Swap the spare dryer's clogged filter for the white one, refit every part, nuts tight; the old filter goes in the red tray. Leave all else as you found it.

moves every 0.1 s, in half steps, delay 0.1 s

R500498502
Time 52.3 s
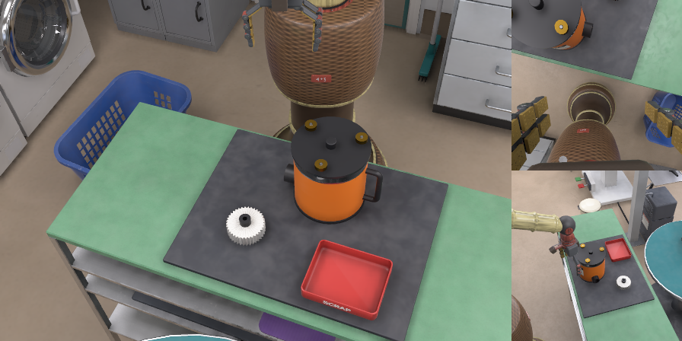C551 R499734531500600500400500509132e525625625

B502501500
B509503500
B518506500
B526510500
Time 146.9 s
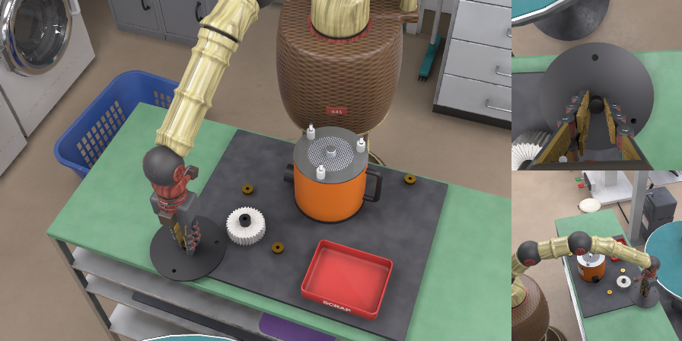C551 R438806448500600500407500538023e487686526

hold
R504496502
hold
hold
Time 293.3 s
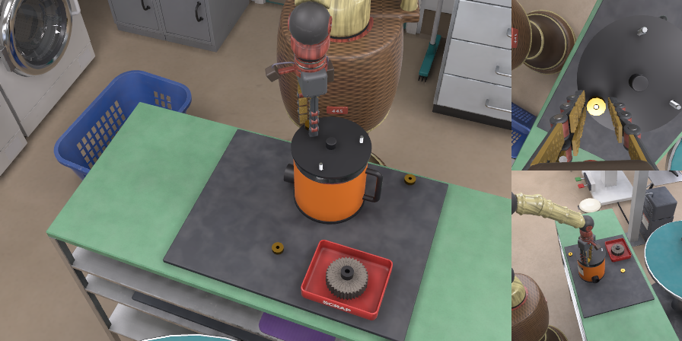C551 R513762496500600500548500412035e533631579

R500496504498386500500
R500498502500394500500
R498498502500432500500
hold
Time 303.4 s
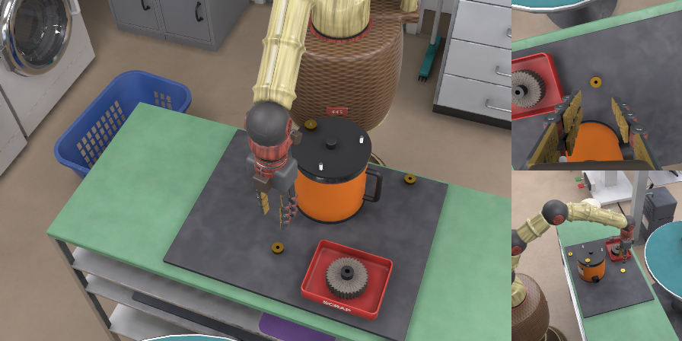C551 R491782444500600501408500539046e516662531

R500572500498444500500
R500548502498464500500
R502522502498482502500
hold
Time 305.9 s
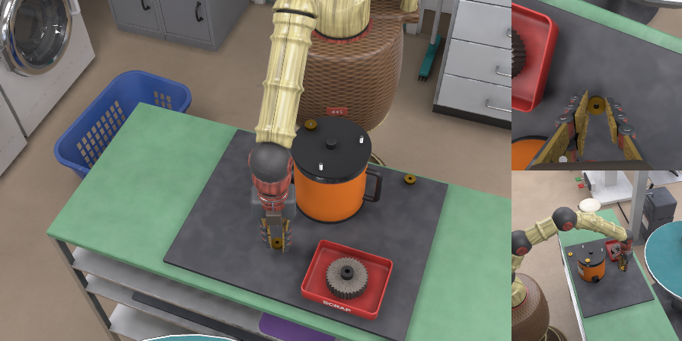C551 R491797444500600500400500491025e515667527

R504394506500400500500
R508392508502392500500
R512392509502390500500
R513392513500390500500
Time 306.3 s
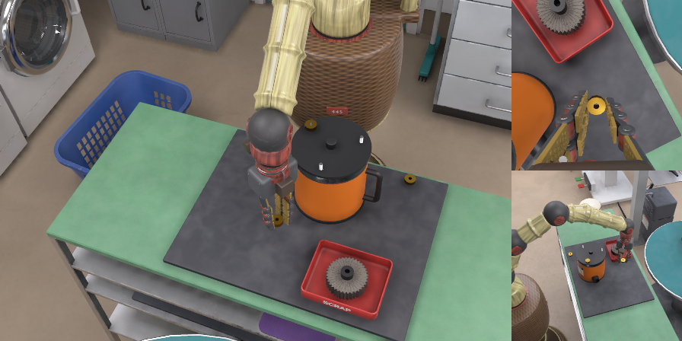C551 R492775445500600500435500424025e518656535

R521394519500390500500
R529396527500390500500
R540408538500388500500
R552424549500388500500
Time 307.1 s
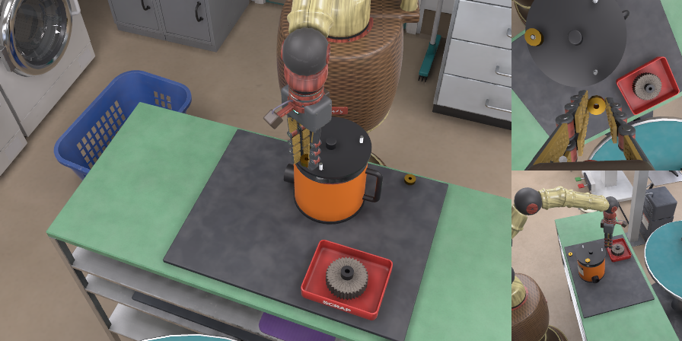C551 R512750463499600500577500436025e530638558

R533528530500440498500
R513526515500460498500
R502516506502478498500
hold
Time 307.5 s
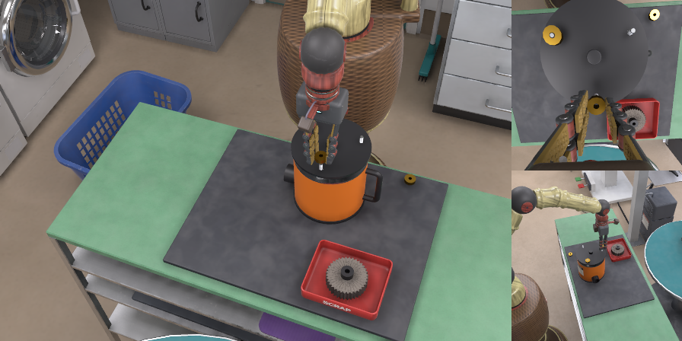C551 R517756466500600500593500464025e532638559

hold
hold
hold
hold
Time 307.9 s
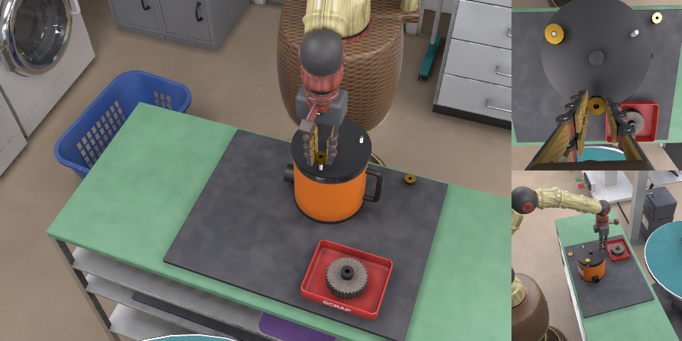C551 R517755467500600500593500464025e531638559

R500500502
R500504502
R500508504
R500508504498500500500
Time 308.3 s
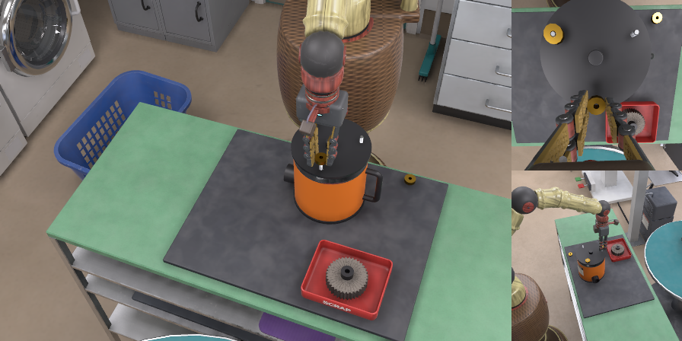C551 R517757467500600501593500464025e531638558

R498508502
R498508502
R498510502
R500508502
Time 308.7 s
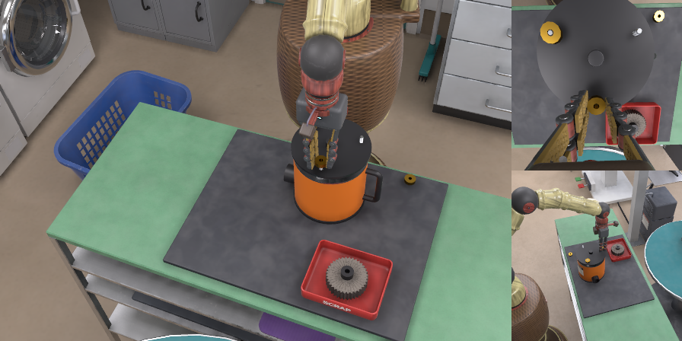C551 R517760467500600500593500464025e531639558

R500506502
R500504502
hold
hold
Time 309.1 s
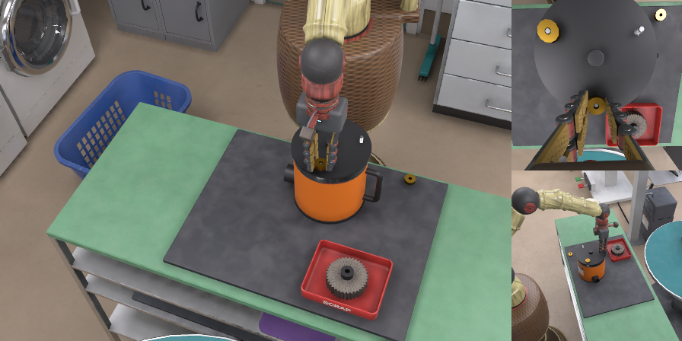C551 R517761466500600500593500464025e531639557

R498500502500546500500
R498500502500592500500
R498500502500612500500
R498500502500614500500
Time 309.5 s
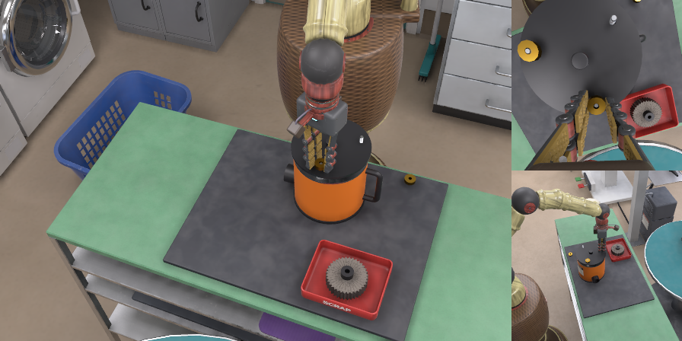C551 R517761466500600500563500422025e531639557

R498500502500614500500
R498500502500614500500
R498500502500614498500
R498500502500614498500
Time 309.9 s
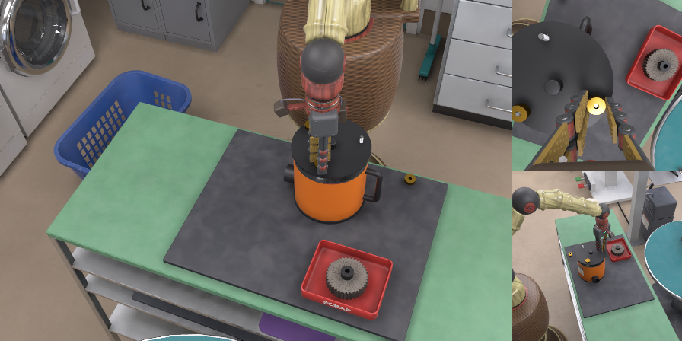C551 R517761466500600500486500401025e531639557

R498500502500614500500
R498500502500616500500
R498500502500616498500
R498500502500614498500
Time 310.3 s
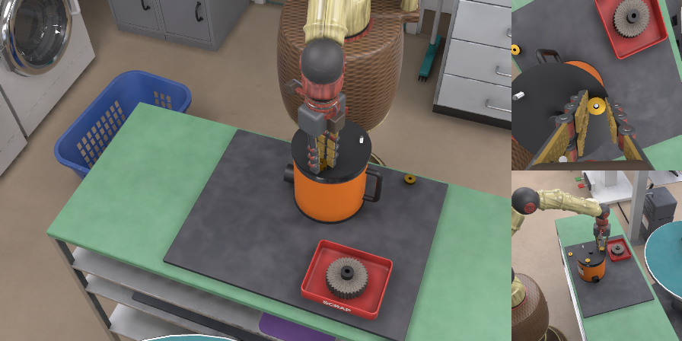C551 R517761466500600500417500444025e531639557

R498500502500614498500
R498500502500614500500
R498500502500614500500
R498500502500614498500
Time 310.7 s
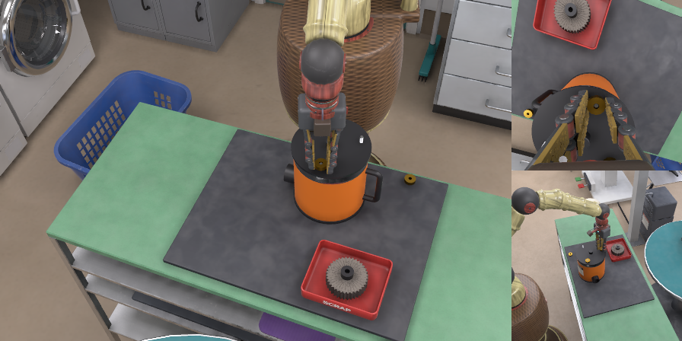C551 R517761467500600500403500523025e531639557

R498500502500614498500
R498500502500614500500
R498500502500616500500
R498500502500616500500
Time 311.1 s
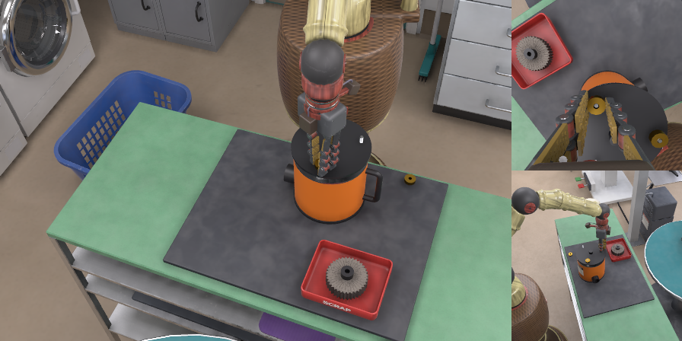C551 R517761467500600500451500587025e531639557

R498500502500614500500
R498500502498614500500
R498500502500614500500
R498500502500614500500
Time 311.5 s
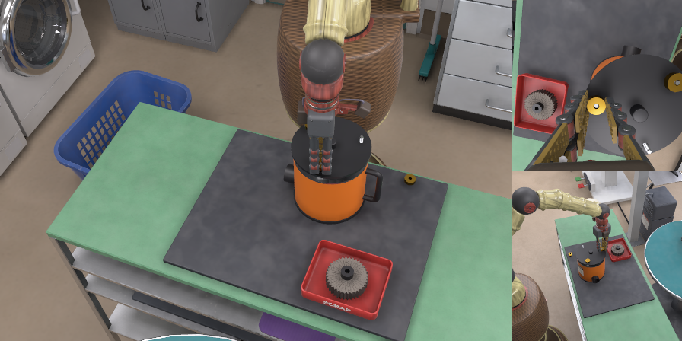C551 R517761467500600500531500595025e531639557

R498500502500614500500
R498500502500614500500
R498500502500614500500
R498500502500608500510
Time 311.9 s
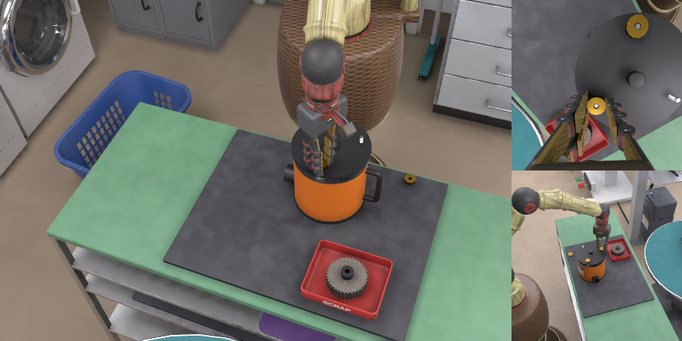C551 R517761467500600500591500541025e531639557

R498500502500578500500
R498500504500542500500
hold
R498498504500504500500
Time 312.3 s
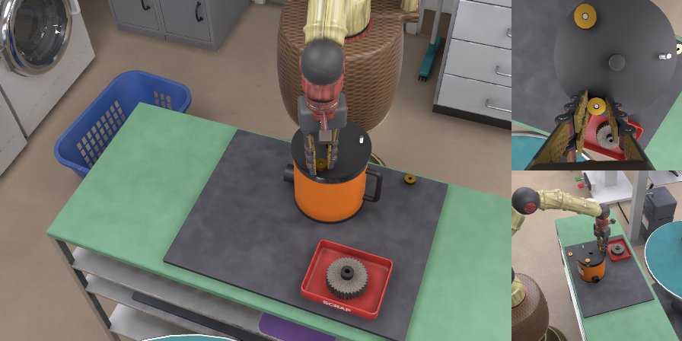C551 R517762467500600500600500505032e531639557

hold
hold
R500496502
hold
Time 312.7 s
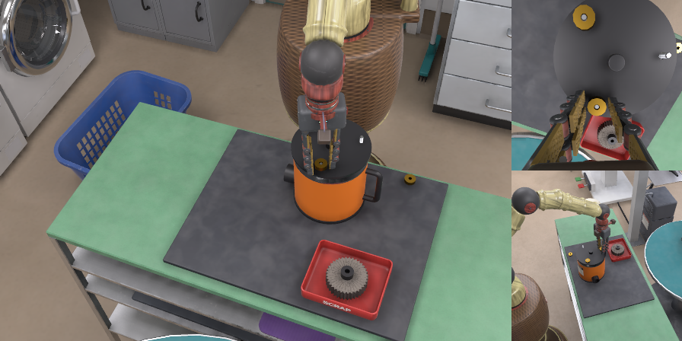C551 R517761467500600500600500505035e531639557

hold
hold
R498496502498454500500
R498496504498408500500
R500496504500388500500
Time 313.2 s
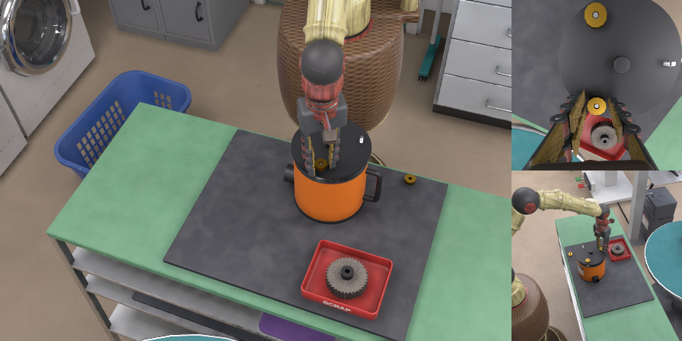C551 R517761467500600499593500536035e531639557

R500498504500386500500
R498498502500386500500
R498498502500386500500
R498496502500386500500
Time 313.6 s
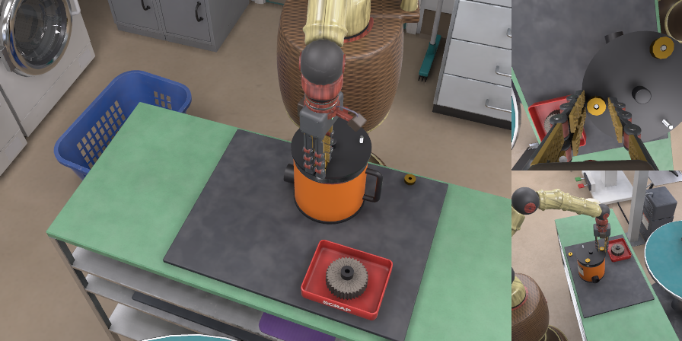C551 R517761467500600500536500593035e531639557

R498496504500386500500
R498496502500386500500
R498498502500386500500
R498498502498386500500
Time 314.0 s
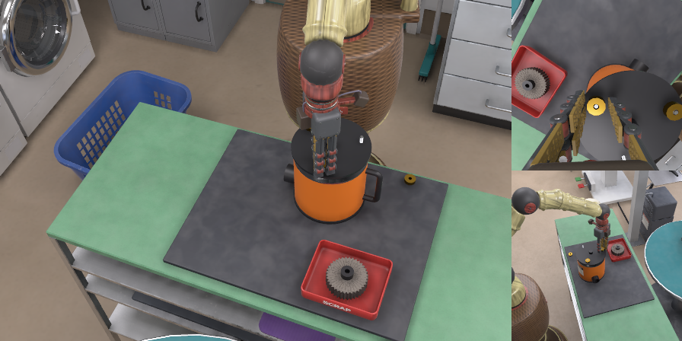C551 R517761467500600500445500584035e531639557

R498496502498386500500
R500496502500386500500
R500496502500388500500
R500498502500388500500
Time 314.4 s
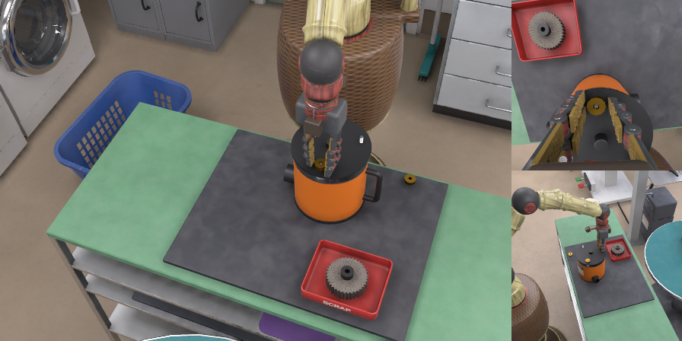C551 R517761467500600500403500526035e531639557

R498498502500386500500
R498498502500386500500
R498496502498386500500
R500496502498386500500
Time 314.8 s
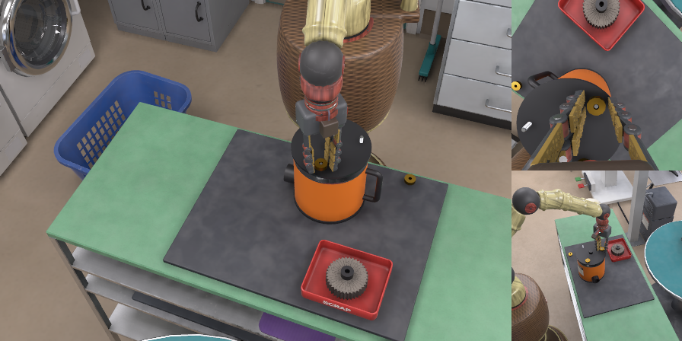C551 R517761466500600500416500446035e531639557

R500496504498386500500
R500496502500386500500
R500498502500386502500
R500498502500386502500
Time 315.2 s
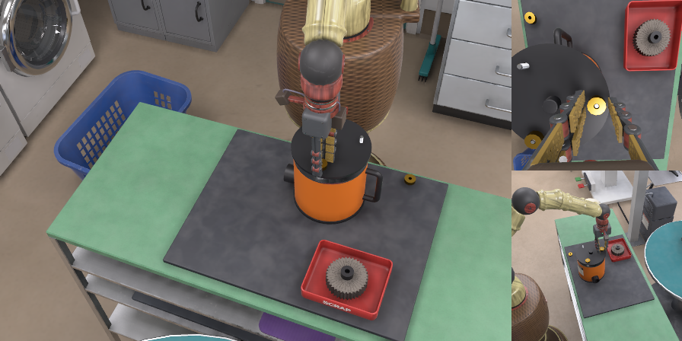C551 R517761466500600500484500401035e531639557

R500498504500386500500
R498496504500386498500
R498496502498388500481
R500496502498388500500
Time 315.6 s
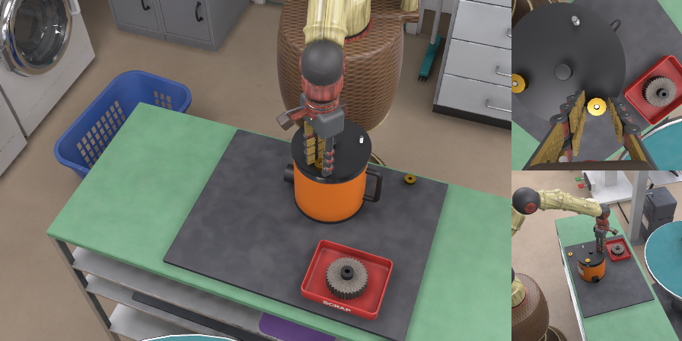C551 R517761466500600500562500422035e531639557

R500496504500394500500
R500498504500432500500
R498498502500474500500
hold
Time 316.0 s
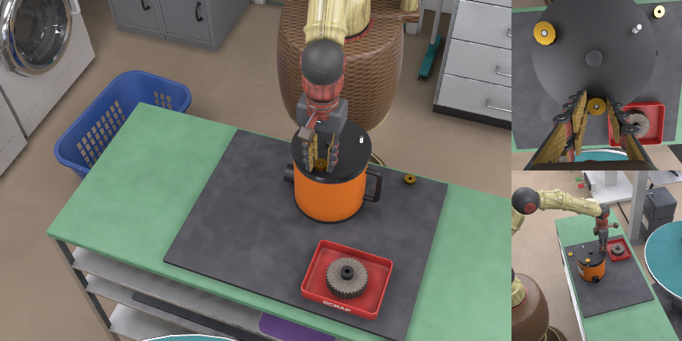C551 R517761467500600500593500462026e531639557

hold
hold
hold
hold
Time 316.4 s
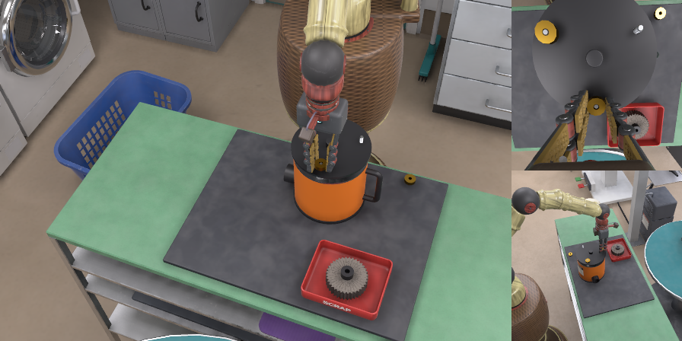C551 R517762467500600500593500462025e531639557

R498496502500550500500
R498496502500600500500
R498496502500620500500
R498496502500620500500
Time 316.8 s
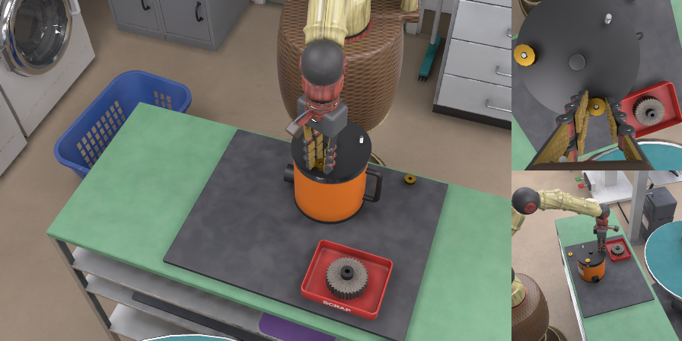C551 R517762466500600500557500418025e531639557

R498496502500620500500
R498496502500620500500
R498496504500622500500
R498496504500622500500
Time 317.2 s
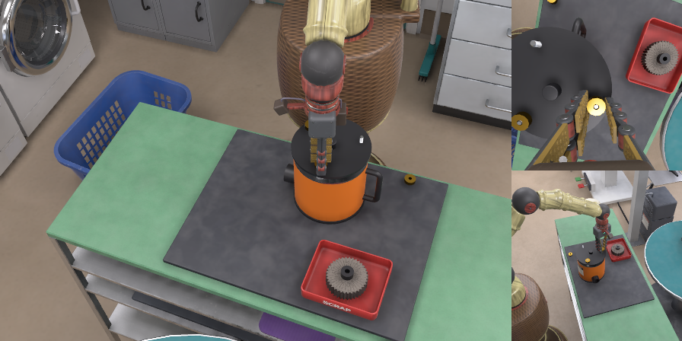C551 R517762466500600500473500404025e531639557

R498496504500622500500
R498496504500622500500
R498496504500620498500
R498496504500620498500
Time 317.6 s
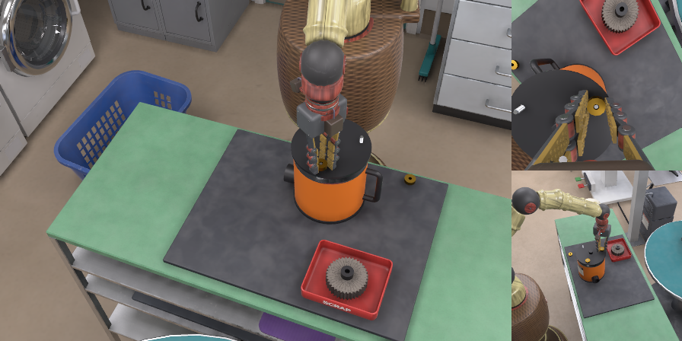C551 R517762466500600500408500460025e531639557

R498496504500622500500
R498496504500622500500
R500496504500622498500
R500496504500622498500
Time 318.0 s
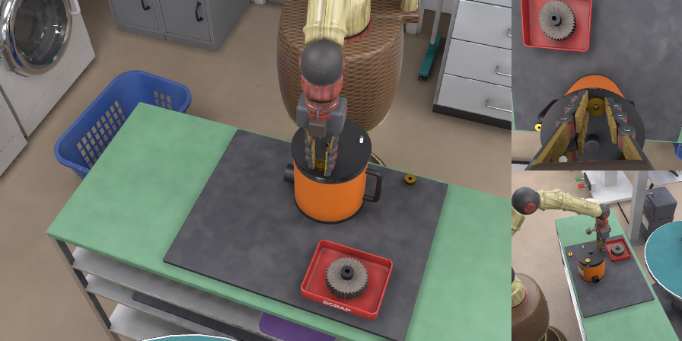C551 R517762467500600500411500546025e531639557

R500496504500620500500
R500496502500620500500
R500496502500622498500
R500496502500622498500
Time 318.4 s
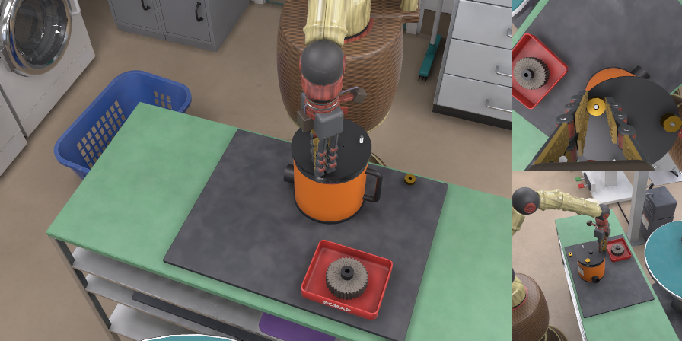C551 R517762467500600500480500598025e531639557

R500496502500622500500
R500496502500620500500
R500496502500620500500
R498496502500622500500
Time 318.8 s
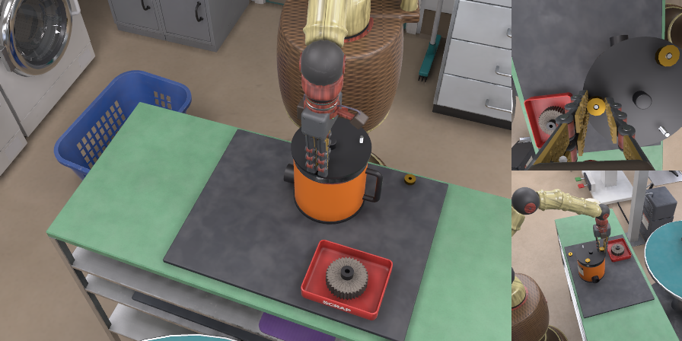C551 R517762467500600500563500577025e531639557

R498496502500622500500
R498496502500614500510
R498496502500580498500
R498496502500542500500
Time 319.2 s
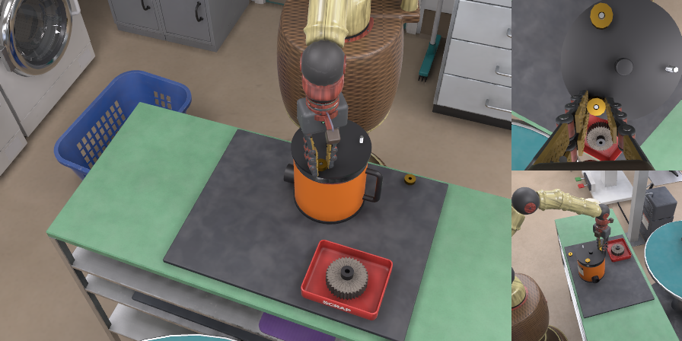C551 R517762467500600500599500511025e531639557

hold
hold
hold
hold
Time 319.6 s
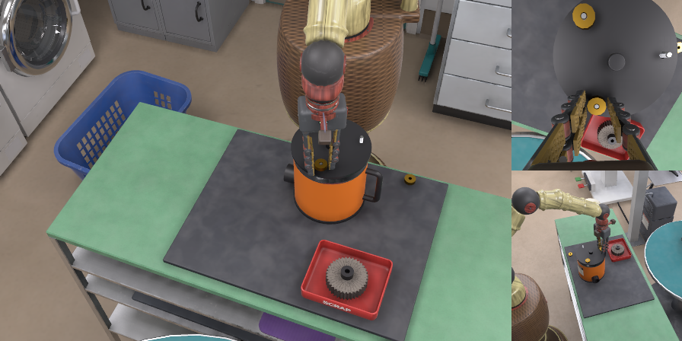C551 R517762467500600500600500505035e531639557

hold
hold
R500498502500454500500
R500496504500408500500
R498496504500388500500
